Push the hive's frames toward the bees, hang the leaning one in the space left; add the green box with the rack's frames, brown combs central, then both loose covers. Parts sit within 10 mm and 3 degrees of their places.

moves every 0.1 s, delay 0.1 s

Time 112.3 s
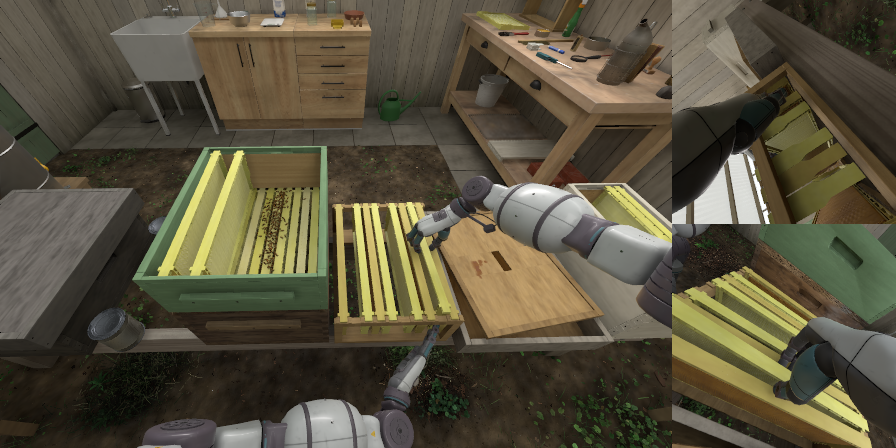C548 R576682387500600501400500498025t521533654i530578655m506579654e632585294 L546705322472503596404493472035t572372592i537323620m507310626e432652248 E500549

Rt500508500i500501500
R500506500t501514496i500491497m500496498 L498498506m494510510
R500504501t503526491i500480494m500490496 L499499501
R500501501t505538484i499472489m501486494 L499499494
R500497500501500501500 L499500486m495509508
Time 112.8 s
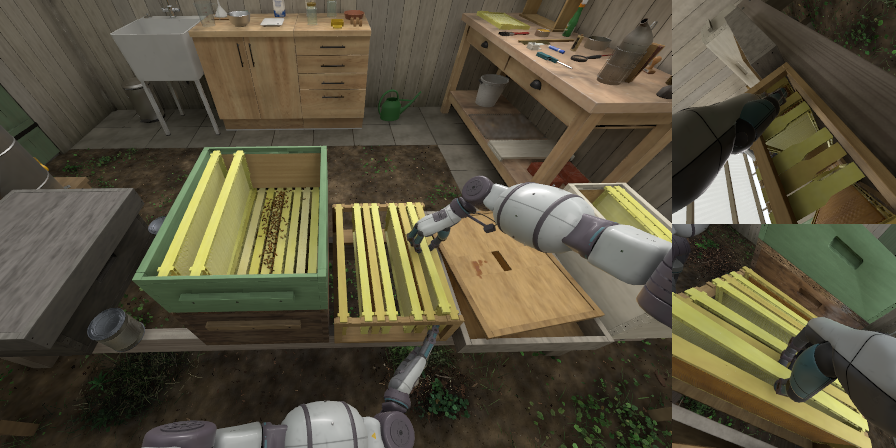C548 R576682387500600500400500498020t521538653i530577655m506578654e632585294 L546705321471503596404493471034t572372592i537323620m505312628e432652247 E500549

R500491498503500501500i499473489m501487494 L497503479
R500482497506500500500e517488489 L493509475m501500500
R500473497507500500500e520483488 L487515477m504493493
R500463498e518481490 L482520487m505491492
R500455499e515479493 L482520499m504493493
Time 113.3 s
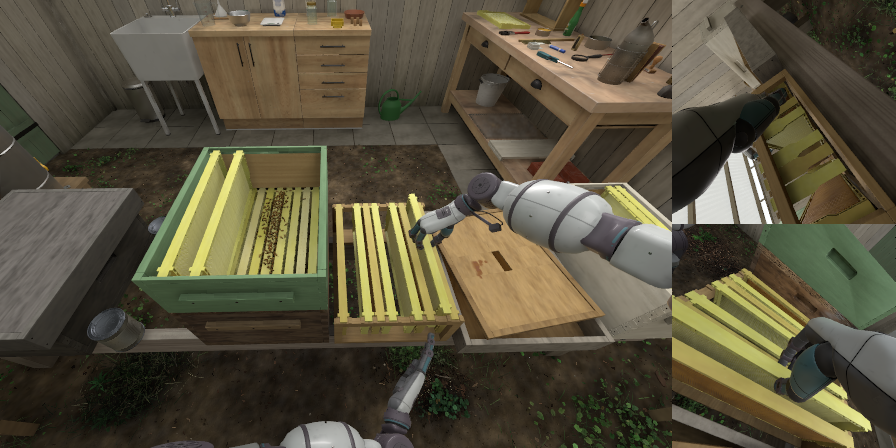C549 R576675386500600508400500498019t521538653i531577655m506578654e637581290 L541709311467504594406495467033t572372592i537323620m504315631e432654240 E500549

R500447500e515475495 L486516509
R498443500e514475495 L493510513
R496441500e511477498 L497506512
R491442500e508478500 L500502508
R482445500e504479503 L500501504
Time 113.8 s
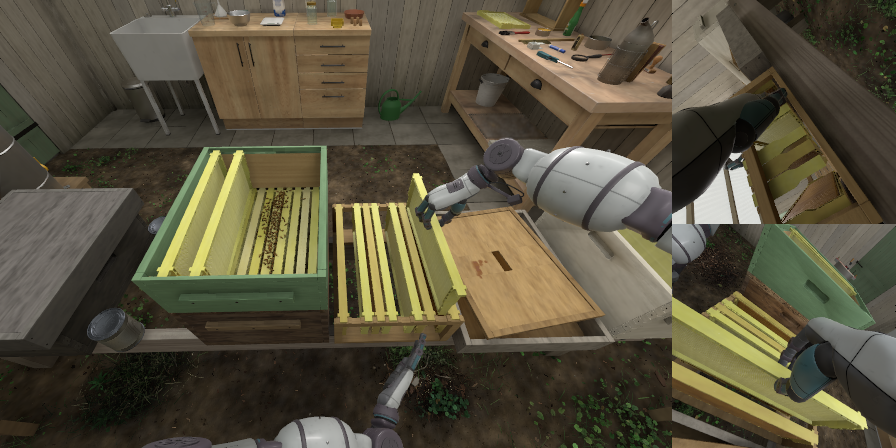C549 R575647386500600508400500498019t521538653i531577655m506578654e645569287 L537715315466503594406495466035t572372592i537323620m507310626e431653241 E500549

R473449500e500481507
R466452500e496484511
R462456499e493486513
R461456500e491486515
R461456500e490485516
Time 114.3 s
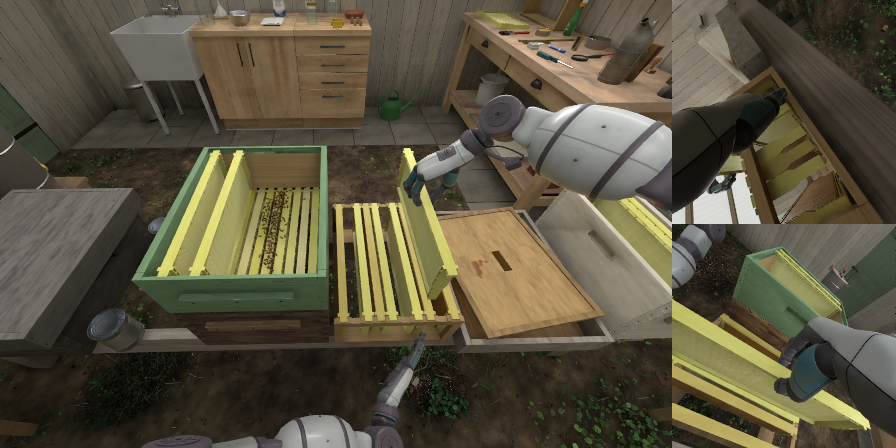C549 R559622385500600508400500498019t521538653i531577655m506578654e645560291 L537715316466503594406495466035t572372592i537323620m507310626e432653241 E500549

R460457500e488486517
R460456500e487485518
R460456500e485484519
R460457499e484484519
R460455500e482482520
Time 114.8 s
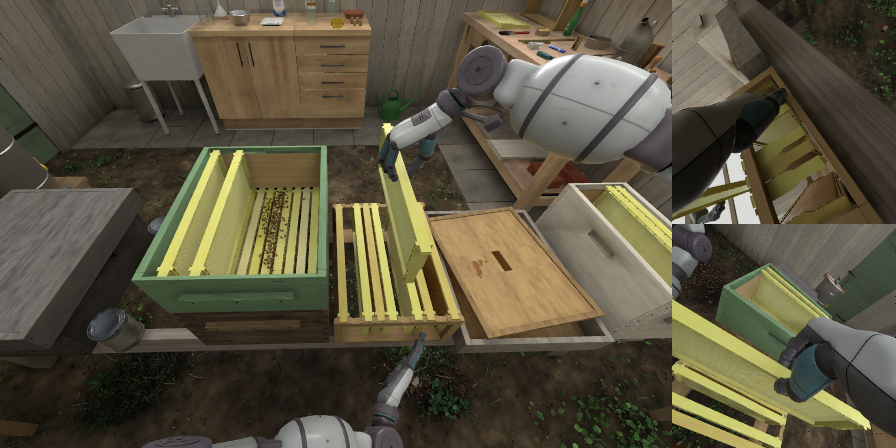C549 R539600385500600508400500497019t521538653i531577655m506578654e638552299 L537715316466503594406495466035t572372592i537323620m507310626e431653241 E500549

R458458500e479483521
R456462500e476484522
R452467500e473485523
R449474500e470486524
R445480500e468488524
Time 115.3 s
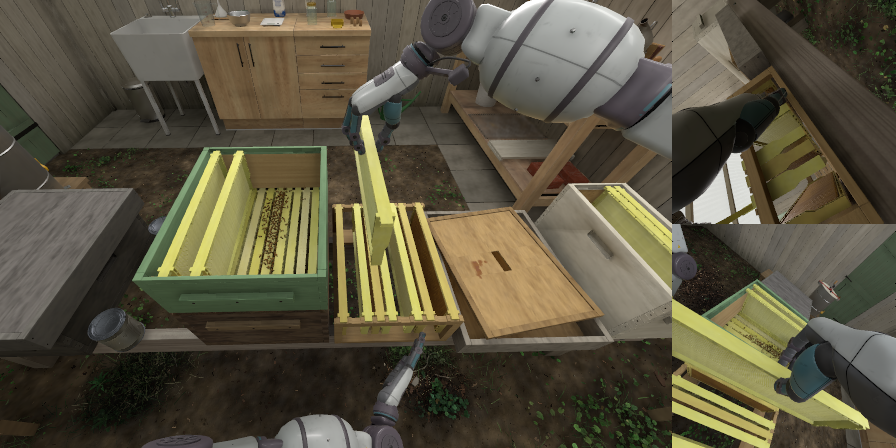C549 R516581385500600508400500497019t521538653i531577655m506578654e627544311 L537715316466503594406495466035t572372592i537323620m507310626e432653241 E500549

R443486500e465491524
R442493499e463494523
R442497499e460496522
R442500499e458496521
R442502499e458497519 L500500500
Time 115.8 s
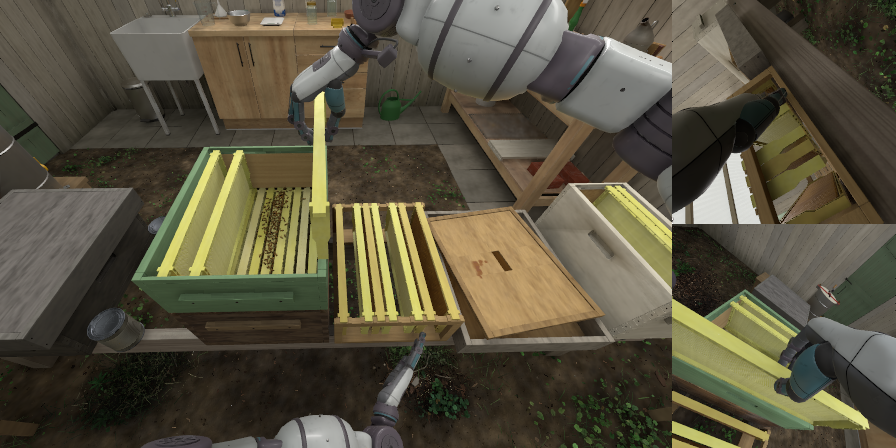C549 R487576385500600507400500497019t521538653i531577655m506578654e608539323 L537715316466503594406495466035t572372592i537323620m507310626e431653241 E500549

R442502499e456497518
R442501499e455497516
R442501499e454497514
R443502499e453497512
R446502500e454498510
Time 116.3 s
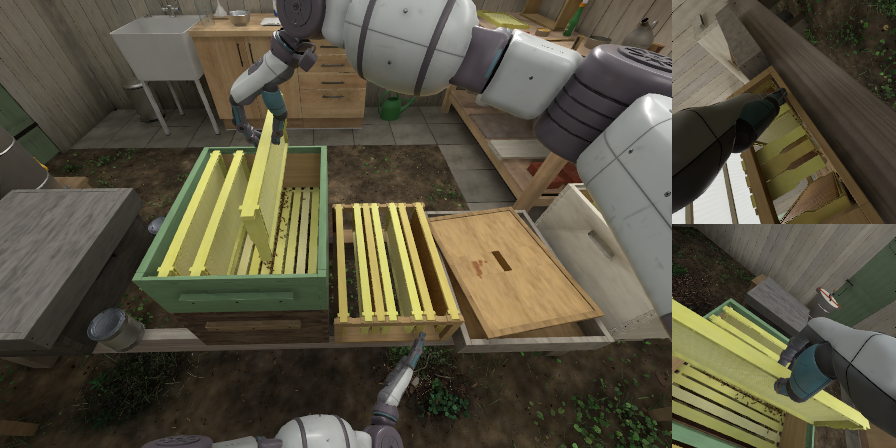C549 R457578384500600507400500497019t521538653i531577655m506578654e585537332 L537715316466503594406495466035t572372592i537323620m507310626e432653241 E500549

R452500500t506538484i498473489m500487495e458498508
R461500500e466499505
R472499500e475498503
R482499500
hold
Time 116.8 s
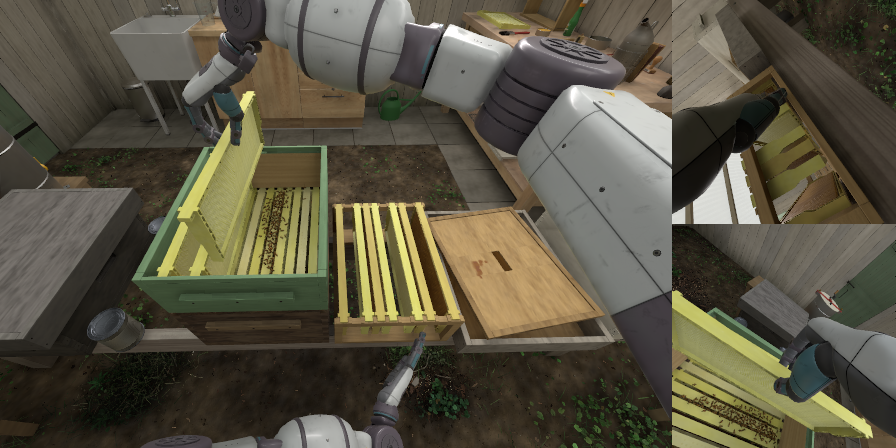C549 R437578384500600507400500497019t522538653i528577655m506577654e564536335 L537715316466503594406495466035t572372592i537323620m507310626e432653241 E500549

hold
L500500500
R500499499
hold
Rt504537485m500489496
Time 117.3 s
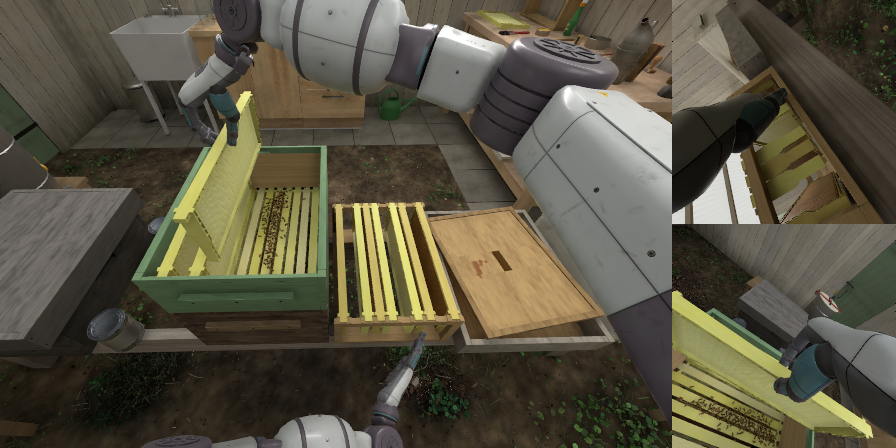C549 R435578384499600507400500497019t522538653i528577655m506577654e563536335 L537715316466504594406495466035t572372592i537323620m507310626e431653241 E500549

hold
hold
R499507499500499500500
R499516498499498500500
R498525498499498500500
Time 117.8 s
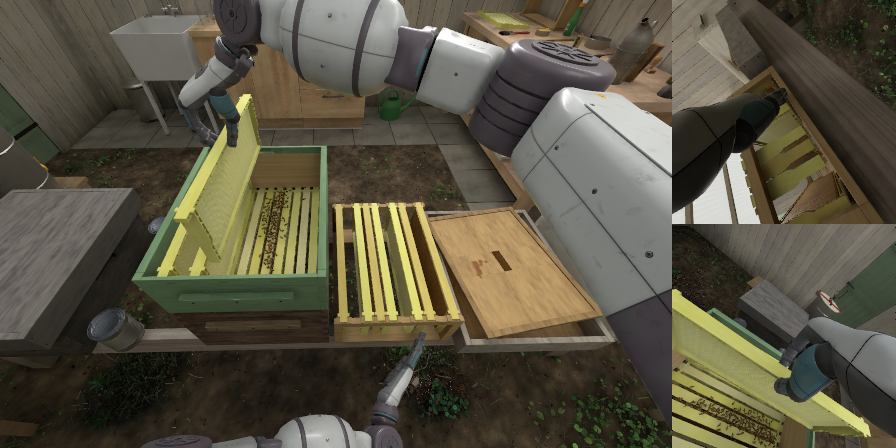C549 R435580383499600507400500497019t521538653i528577655m505577655e562537336 L537715316466503594406495466035t572372592i537323620m507310626e431653241 E500549

R497528500499498500500e496514500
R495536500e493517500
R494542500e492520500
R492547499499500500500
R490545500
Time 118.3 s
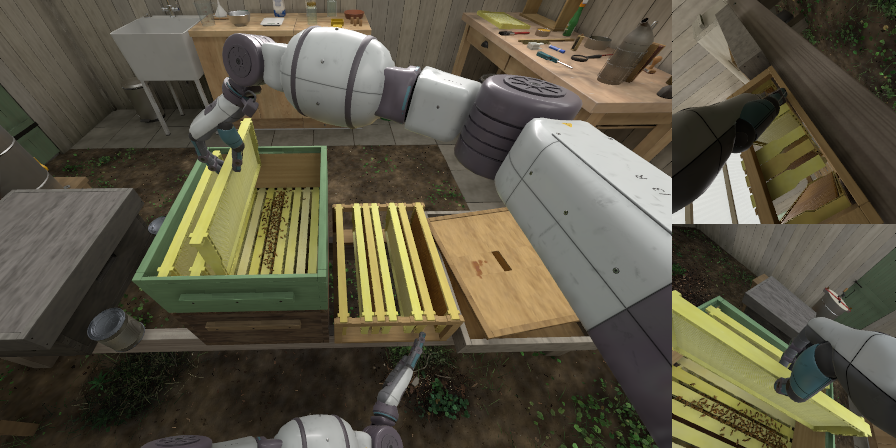C549 R433599383499600506400500494019t521538653i528577655m505577655e560546335 L537715316466504594406495466035t572372592i537323620m507310626e431653241 E500549

R485538499t504537484
R482530499500500500500e481515498
R482522498e481509499
R482517498e482507499
R482511499e482506499
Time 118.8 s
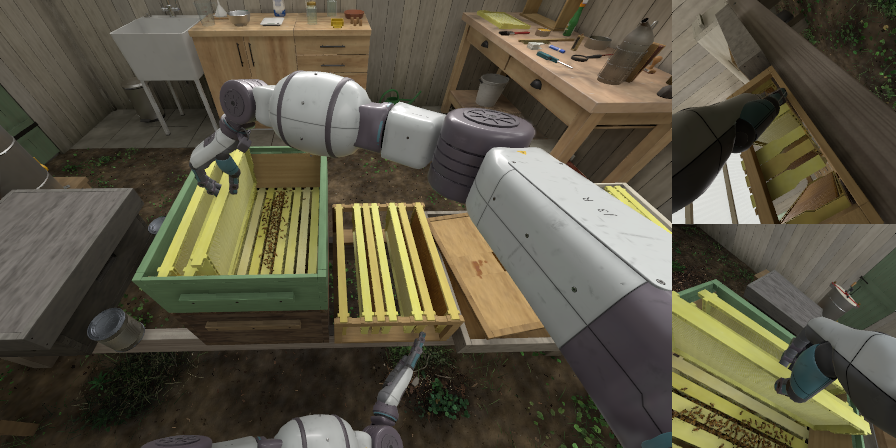C549 R425616383500600504400500494019t520538653i528577655m505578655e552556334 L537715316466504594406495466035t572372592i537323620m507310626e432653241 E500549

R482505499e481503499
R488502499e488501499
R497502499e499501499
R516504500e515503501
R529506501e527504501
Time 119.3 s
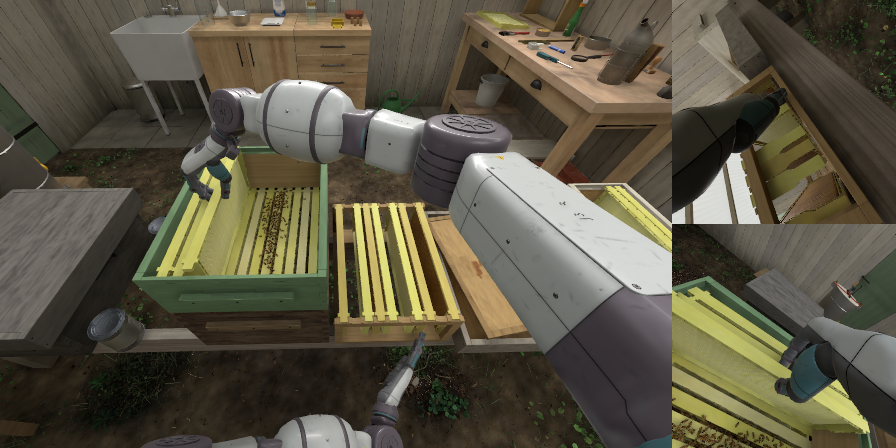C549 R420619382500600505400500494019t520538653i528577655m505578655e545558334 L537715316466504594406495466035t572372592i537323620m507310626e432653241 E500549

R525507503
R510507503
R499507500t504537485m501488495
R498506498501500499500
R500505498
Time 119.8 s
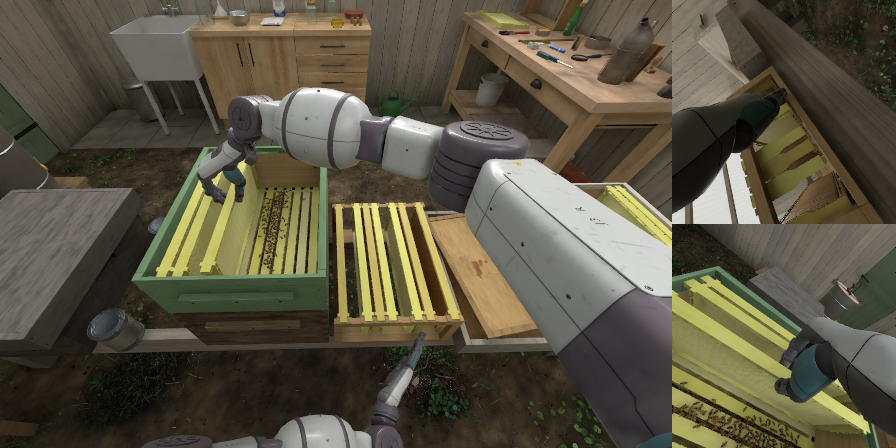C549 R427623383499600505400500494019t520538653i528577655m505578655e553561333 L537715316466504594406495466035t572372592i537323620m507310626e432653241 E500549

R501504500501500500500
hold
R500501500
hold
hold
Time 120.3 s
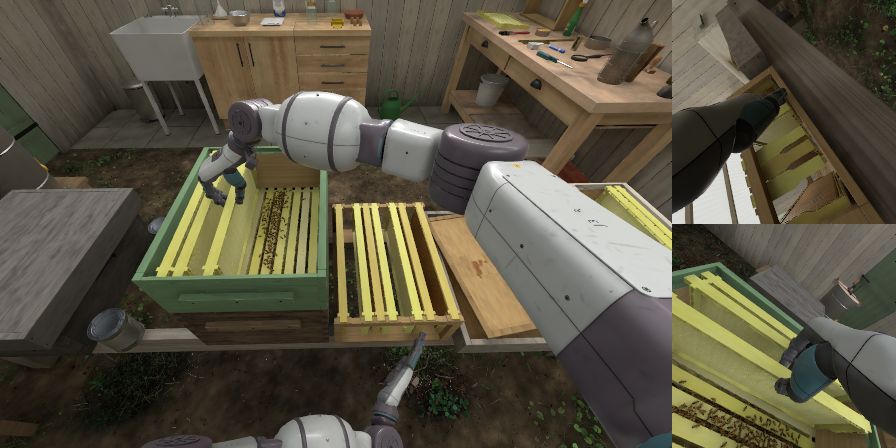C549 R427625383499600506400500494019t520538653i528577655m505578655e553562333 L537715316466504594406495466035t572372592i537323620m507310626e431653241 E500549

Rt502528490i501479492m501491496
Rt501510498i501493498m500497499
R502500500t500499500i499500500m500501500
R503499500i499501500
R504497500i499501500m500501500
R504492500t500500499i500501500m500501500
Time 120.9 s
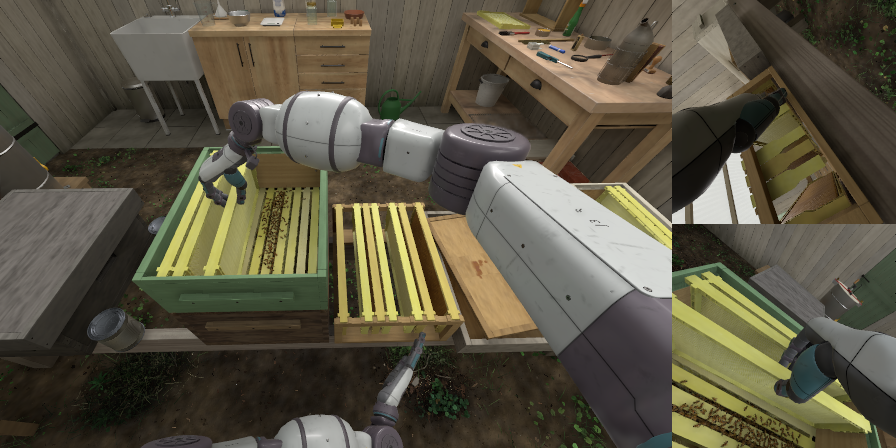C549 R427625383500600506400500494023t520536654i528579655m505579655e553562333 L537715316466504594406495466035t572372592i537323620m507310626e431653241 E500549

R503480500t500498500i500502500m500503500
R504470500t501494499i500506499m500506499e507481503
R517467500t501492500i501508499m501508499
R534472501t501494500i501506500m501505500
R549483501499501500500t501498500i501502500
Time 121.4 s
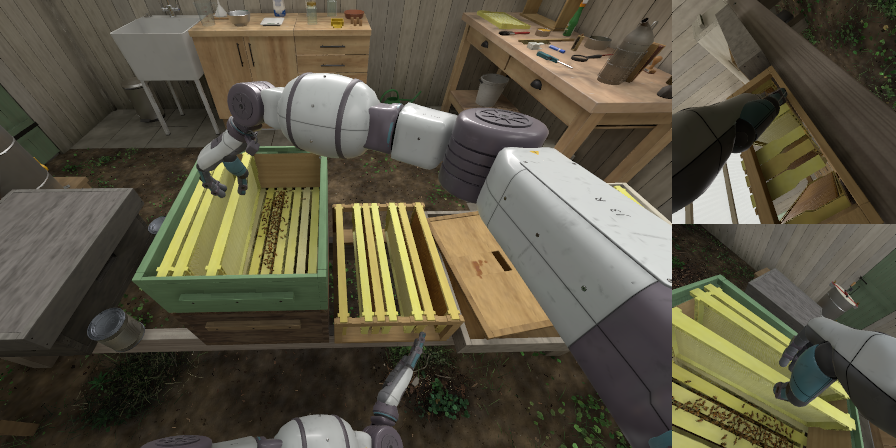C549 R431614383500600506400500494034t521531653i528585654m505586654e558555334 L537715316466503594406495466035t572372592i537323620m507310626e432653241 E500549

R556493501i501500500e550497494
R559499501498501500500e552499491
R558499501e550500489
R558500500498500500500e548502487
R558500500498500500500e547502485
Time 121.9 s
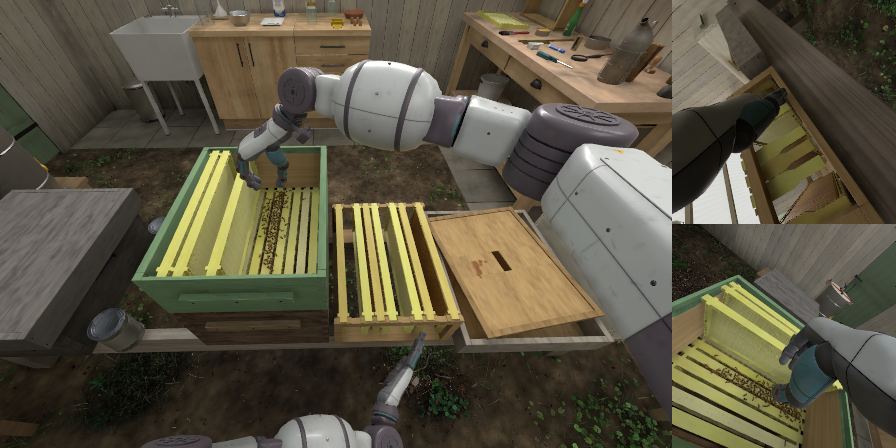C549 R458609384499600506400500496038t521529653i530587654m506588655e583554331 L537715316466504594406495466035t572372592i537323620m507310626e431653241 E500549

R559499501498501500500e545501484
R559499501498501499500e542501483
R559498501498500499500e541500481
R558499501498500500500e539500480
R558500501498500500500e537500479
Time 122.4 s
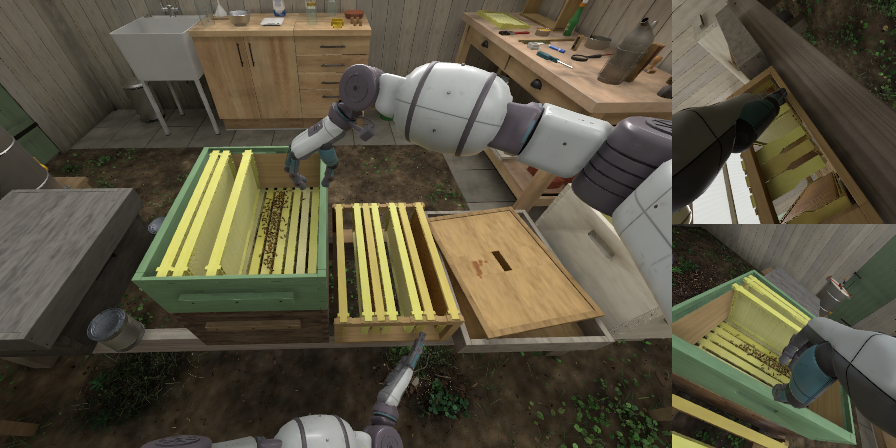C549 R488609384500600503400500496039t521529653i530587654m506588655e606554322 L537715316466504594406495466035t572372592i537323620m507310626e431653241 E500549

R558500501498501499500e535500479
R557504501e533501478
R556510501498500500500e530505478
R554517501e527506478
R551527501e523510479
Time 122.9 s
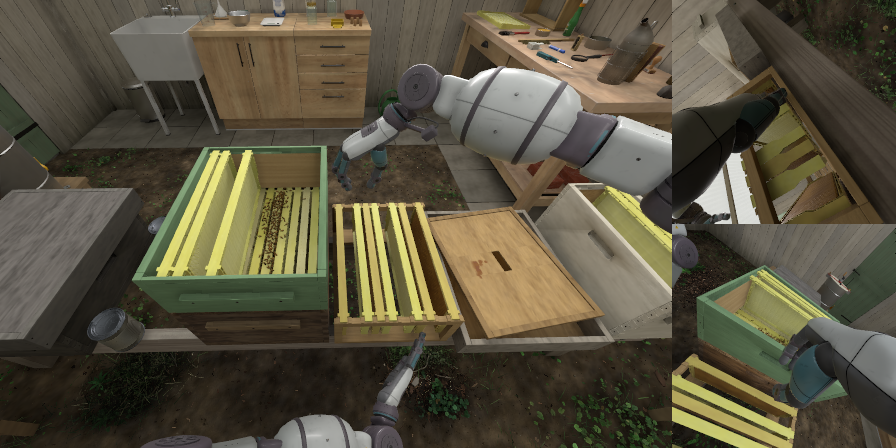C549 R518610385499600501400499497039t521529653i530587654m506588655e625555311 L537715316466504594406495466035t572372592i537323620m507310626e431653242 E500549

R545536501e519513481
R541541501e515516483
R538544501e512516485
R538543501e510515486
R538543501e508515487
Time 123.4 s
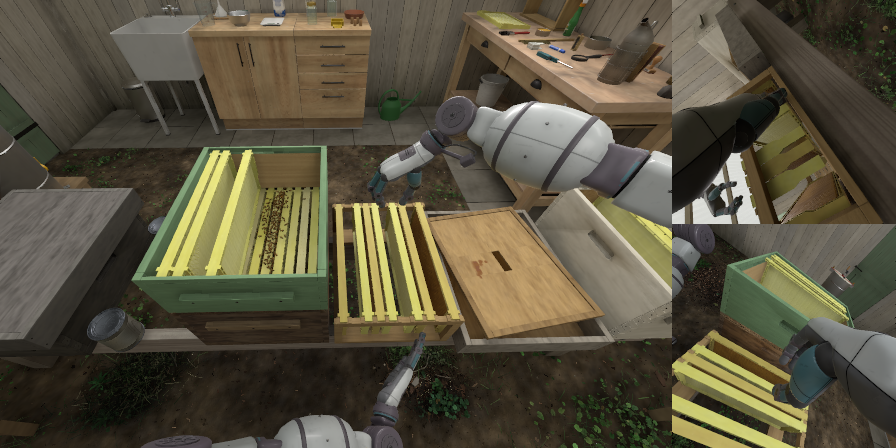C549 R541628385499600500400499497039t521529653i530587654m506588655e634562301 L537715316466504594406495466035t572372592i537323620m507310626e431653241 E500549

R538544501e507516487
R537544501e505516489
R535546500e503517491
R529549501e498519494
R523552501e494521497
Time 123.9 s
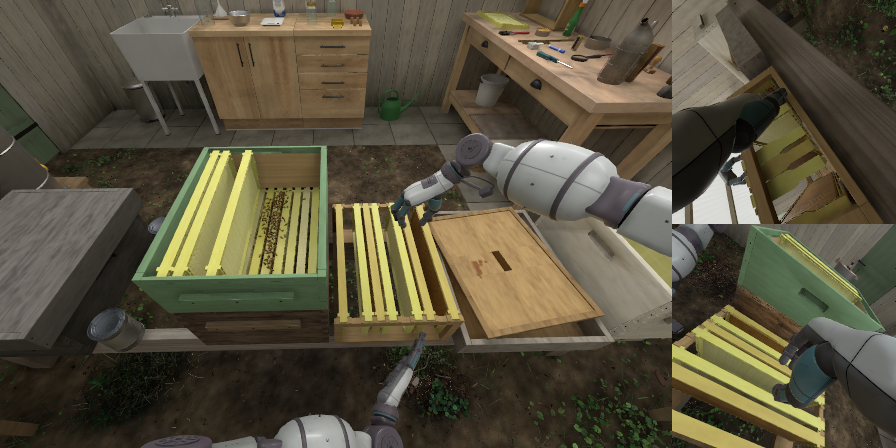C549 R560651386499600500400499497039t521529653i530587654m506588655e637571295 L537715316466504594406495466035t572372592i537323620m507310626e431653241 E500549

R513552500e490522500
R506549500e488521501
R501538500
R500527500
R500514500
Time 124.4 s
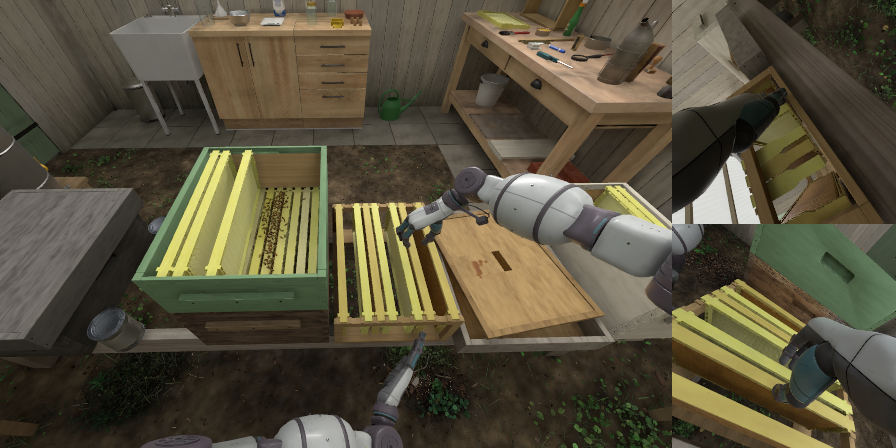C549 R566676386499600500400499497039t521529653i530587654m506588655e632581295 L537715316466504594406495466035t572372592i537323620m507310626e431653241 E500549

R500505500
hold
hold
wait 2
R500500501
hold
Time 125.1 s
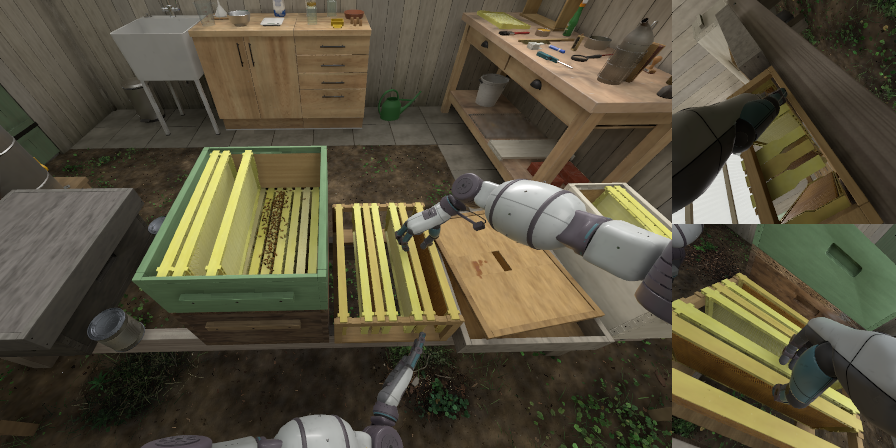C549 R567679386499600500400499497039t521529653i530587654m506588655e631583295 L537715316466504594406495466035t572372592i537323620m507310626e431653241 E500549

hold
hold
R501506500 L502500504
R501513500 L503500508
R500516500 L502500512
R500513500 L499500512
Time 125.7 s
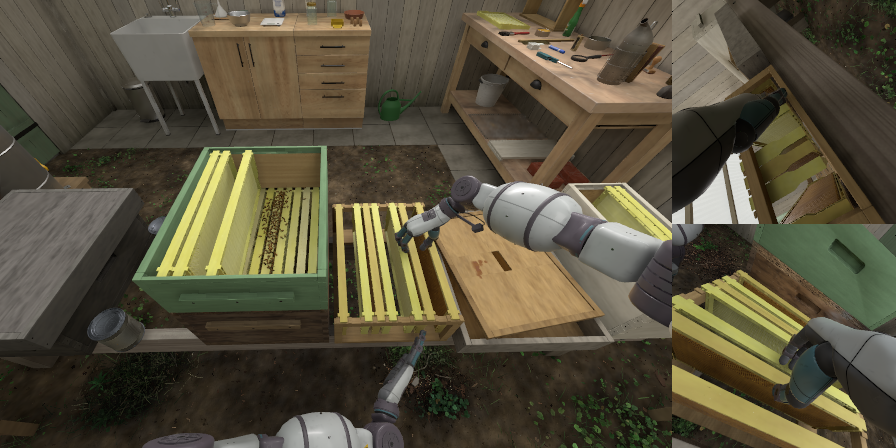C549 R567683386499600500400499497038t521529653i530587654m506587654e630585295 L537715318466503594406495466035t572372592i537323620m507310626e432653242 E500549

R501512500 L498500512
R501513499 L497500512
R501513498 L497500512m499501501
Ri500503502 L497500512
R502513498 L498498510m499504505
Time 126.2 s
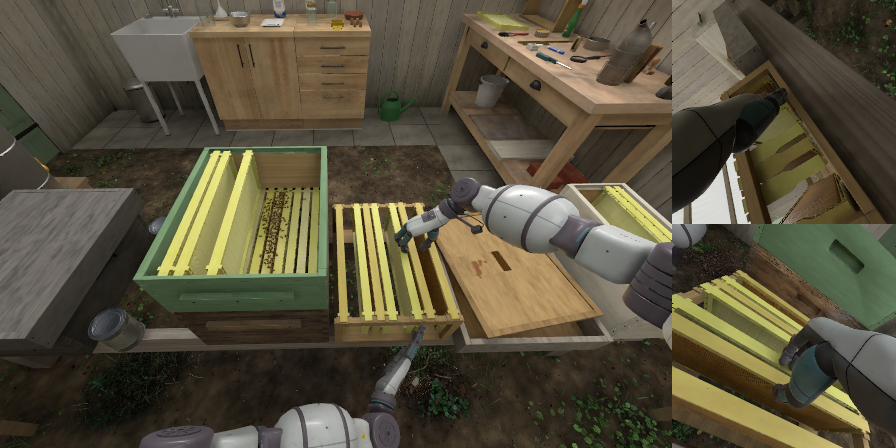C548 R567683387497600501400497497037t521529653i530585653m506586654e629587296 L537715323468504595405495468037t572372592i537323620m506307622e432652245 E500549

Ri500504502m500502501 L499496508m500505506e501499505
Rm500502501 L500492507
Ri500505502 L500488506m498506508
Rm500502501 L500486505m495507508
Ri500506502 L500484505m494508510
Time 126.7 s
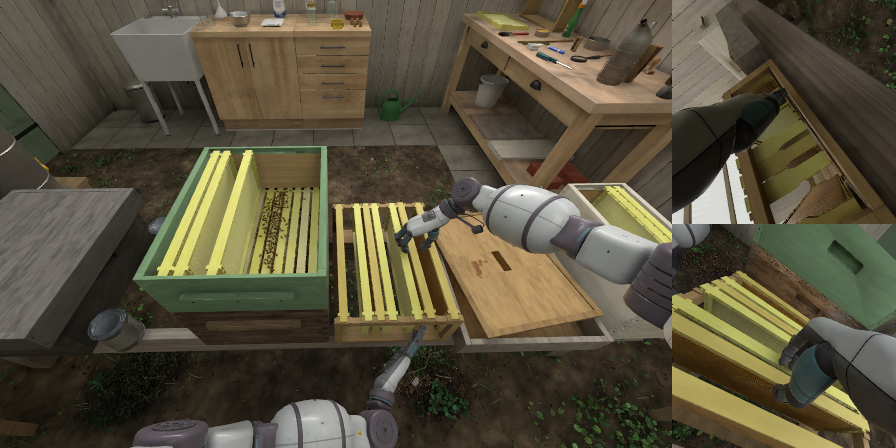C548 R567683387497600500400497497037t521529653i530585654m506587654e629587296 L537712324470503595405493470037t572372592i537323620m511306621e429651248 E500549

L499485505m493508509
Ri500506501 L499486505m493509510
L500488505m492510511
Ri500507501 L500490505m491510511
L499493506m490510511
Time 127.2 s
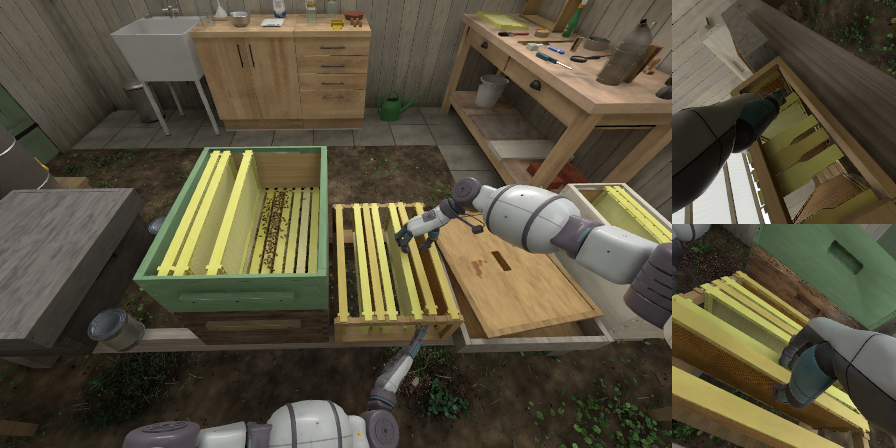C548 R567683387497600500400497497038t521529653i530586654m506587655e629587296 L537706323471503596405493471036t572372592i537323620m510309623e425651247 E500549

Lm490510510
Ri500507502 Lm491509510
Lm492509510
Ri500508502
hold
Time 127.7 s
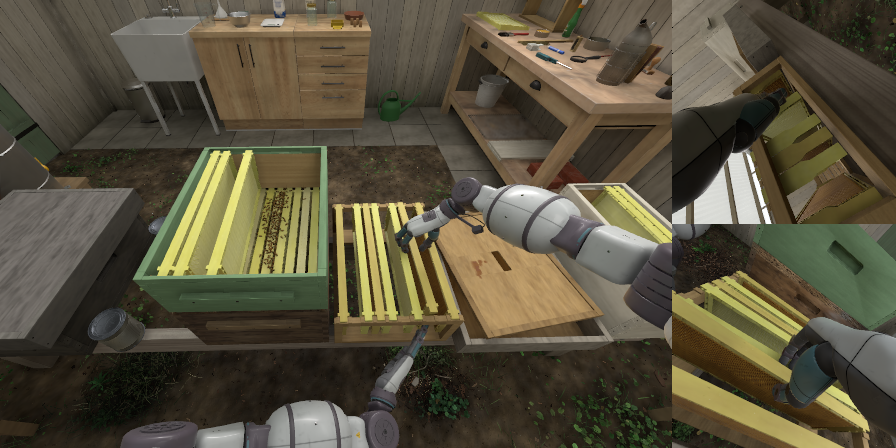C548 R567683387497600501400497497038t521529653i530586655m506588655e629587296 L537705322471503596404493472036t572372592i537323620m505310625e425651247 E500549

Ri500502501m500498500 Lm495508508
R500513498t500504501i500496501m500495500
R500511498i500495500m500495500 Lm495508508
Rt500504500i500495500m500495500 Lm495509509
R503509499t500505500i500494500m500494500 Lm496510510
R503508499t500501500m500494500
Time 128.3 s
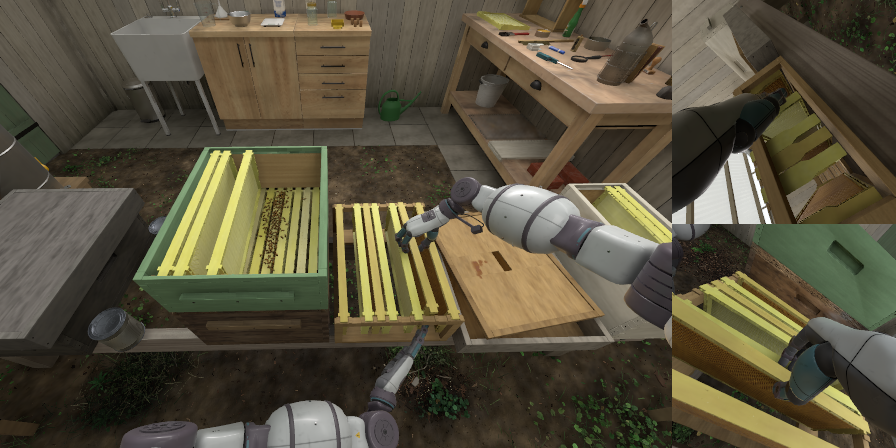C548 R566683387497600500400497497029t522532653i529582655m506582655e630586296 L537705322472503596404493472036t572372592i537323620m505310625e425651247 E500549

R503508499i500493500m500494500
R503508499t500499500i501491499m500494500
R503507499i501490499m500494500
Ri500491499m500500499 Lm496509510
Ri500492499
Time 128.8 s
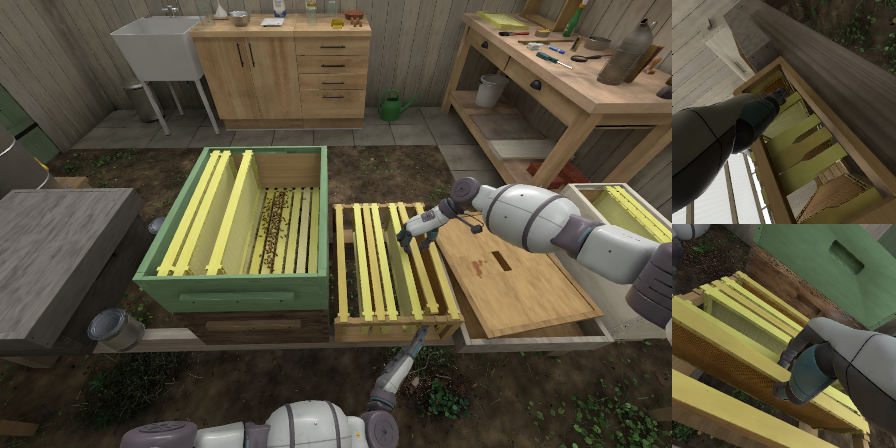C548 R566682386498600500400498497024t521531654i530575655m506575656e630586296 L537705322472503596404493472035t572372592i537323620m506310626e424651247 E500549

Rt500504499i500497499m500497499
Rt501518496i500490496m500492498 Lm495510510
Rt503532490i499482492m500489496 Lm494509509
R501502500t505540485i499475489m501486494 Lm494510509
Rt505539485 Lm494510510
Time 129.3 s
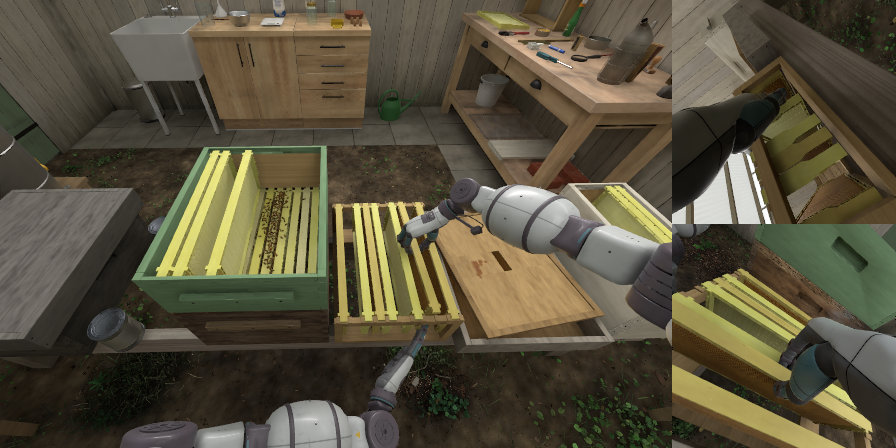C548 R567684386499600501400499497019t521534653i530572654m505574654e630586295 L537705322471503596404493472036t572372592i537323620m507310625e424651246 E500549

Lm494510510
Lm494510510
hold
hold
R500499498 L498498500
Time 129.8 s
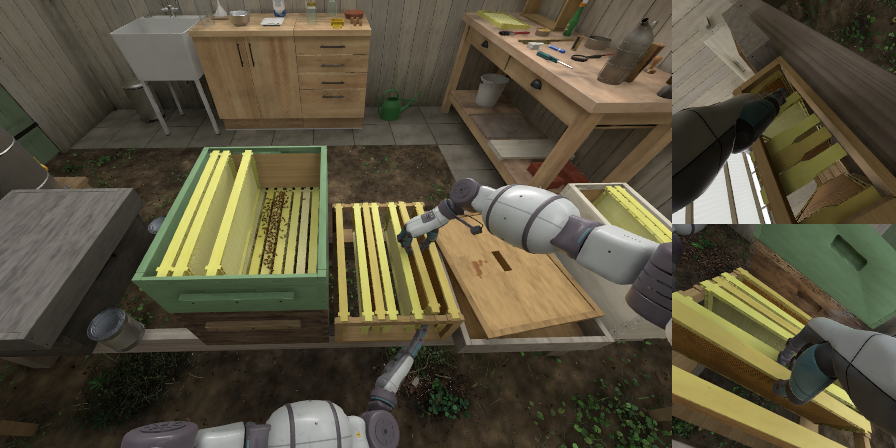C549 R567684387499600501400499498018t522534653i534571654m506573654e629586295 L537705322471503596404493471035t572372592i537323620m507311626e425651246 E500549

R499496498e502494501 L499499493m493510510
R499493497 L499500483
R500489497502500500500 L498500476m497505506
R500483496505500500500 L488504474m501499499e494502486
R500476496506499500500 L476507477m505493493
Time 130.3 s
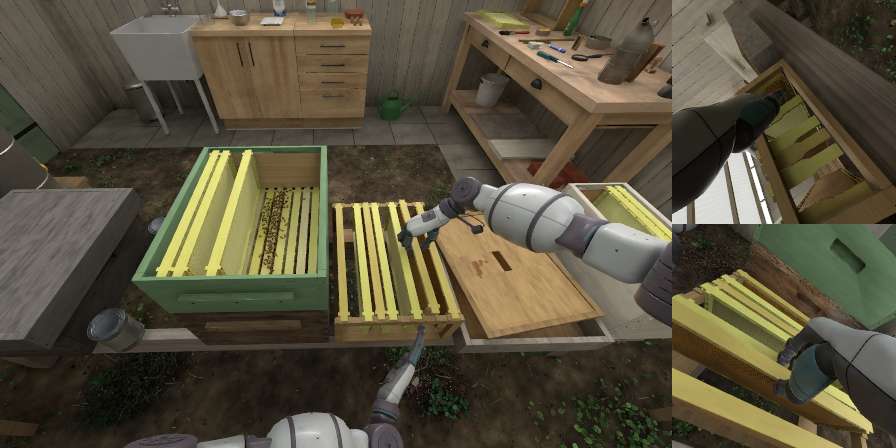C549 R567681386500600503400500498018t523534653i534572655m506573654e631584294 L536705314467504594406494468031t572372592i537323620m500319635e425652241 E500549

R500466497504499500500 L461510486m505492492
R499457499 L454512493m504494494
R499447500e515475496 L450512497e464490498
R499443500e514473498 L452512497m501499499e466489499
R498442499e512474498 L458511499e471489499
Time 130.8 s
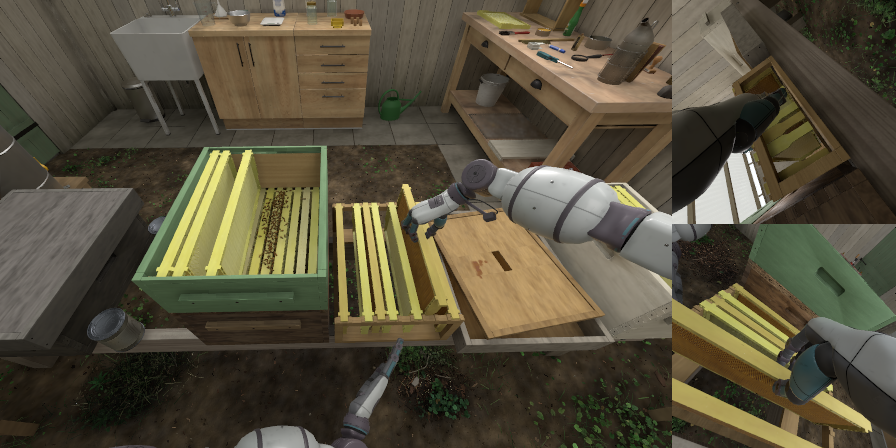C549 R567661385500600508400500498018t523534653i535572655m506573655e640576290 L515710309466504594406495467035t572372592i537323620m506311626e411649237 E500549

R494442499e509476499 L465510502e478491499
R487443500e505478503 L476508508e486494503
R480446501e502480505 L485506513
R473449501t505539485i494476489m500484493e498482509 L494504515
R468451501e494482512 L497502512
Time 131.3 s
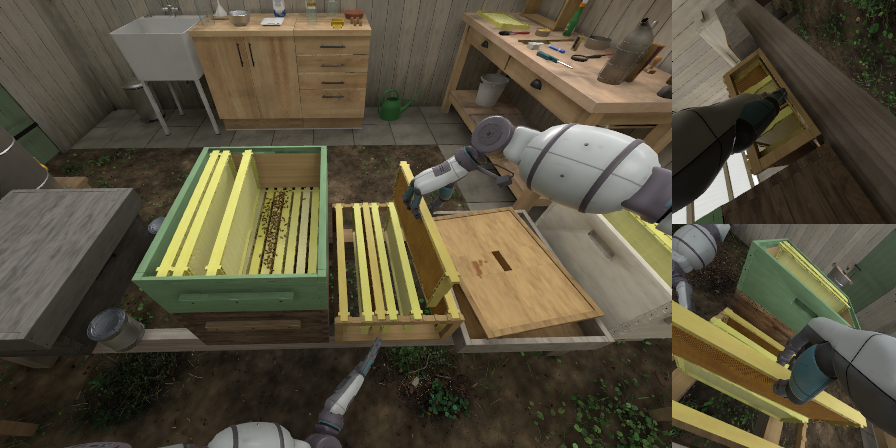C549 R560633385500600508400500497018t522534653i534571655m506574655e644564291 L501714312467503594406495467035t572372592i537323620m507310626e401645239 E500549

R465453500e492484514 L499502506
R464453500t507539485i504476490m501487493e491484514 L500500502
R464454499m501490495e489484516
R464453500e488482516
R464454500t501539485i499474489e486482518
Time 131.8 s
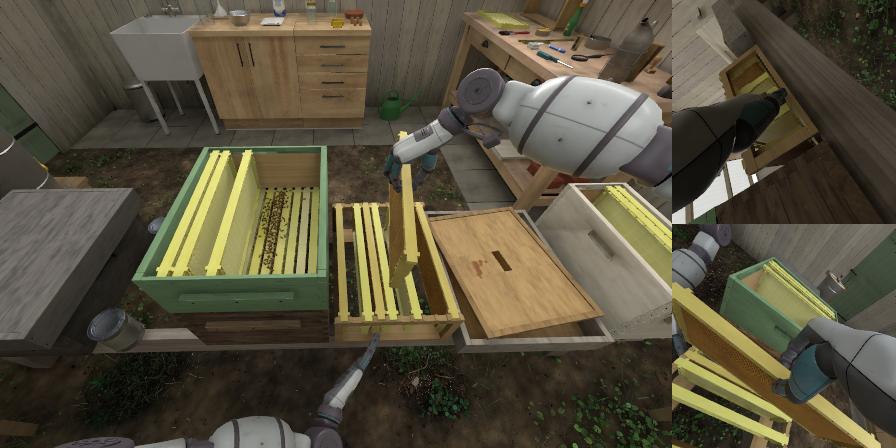C549 R543609385500600508400500497018t524534653i531573655m505572655e640555298 L501715315466503594406495466035t572372592i537323620m507310626e401645240 E500549

R464454501m501486493e485483517
R463454501e483482518
R461455500e480480520
R457462499e477483521
R453466500e473485522
